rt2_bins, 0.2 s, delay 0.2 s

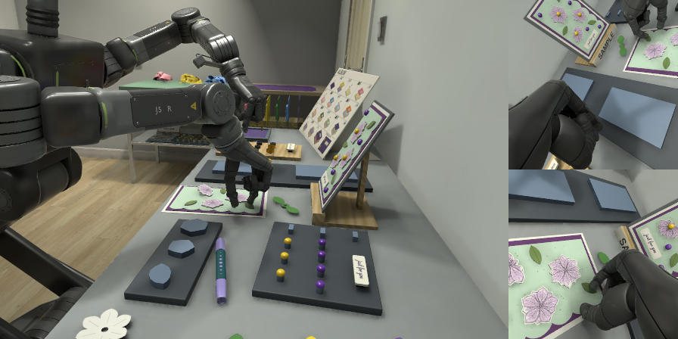R 540 -133 25, -6 -6 -100, 72 69 -8, 11, tips 15 28 124, 15 66 125, 7 43 74, -10 40 66, -22 39 60. L 503 138 113, 0 -1 -100, -82 57 0, 0, tips 21 -44 80, 18 -46 124, 7 -44 75, -10 -40 66, -22 -39 60. Base. Camera 644 -815 325, -11 94 -32, 99 13 3

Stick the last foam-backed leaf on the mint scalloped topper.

0 128 128 129 128 128 128 224 128 128 128 128 128 128 128 128 128 128 128 128 128 128 128 128 128 128 128 128 128 255 128 128 128 128 128 128 128 128 128 128 128 128 128 128 128 128 128 128
